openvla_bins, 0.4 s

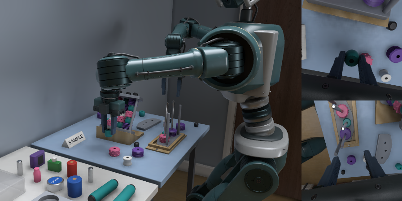R 84 -32 1259, -4 95 30, -94 -13 30, 51. L -159 113 1150, -6 96 28, 90 17 -41, 28. Base. Camera 510, 4 -96 -28

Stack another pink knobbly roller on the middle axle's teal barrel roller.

89 114 190 139 90 115 124 170 101 133 128 128 128 35 128 128 128
